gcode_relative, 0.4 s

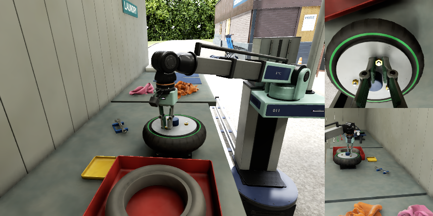R 521 -616 127, 0 0 -100, -25 -97 0, 12. Base. Camera 1134 -547 429, -93 -12 -36, -12 99 -3

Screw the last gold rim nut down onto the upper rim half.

G91 G1 X-0.1 Y0.3 Z-0.2 A-0.4 B0.2 C-45.0 S0.3
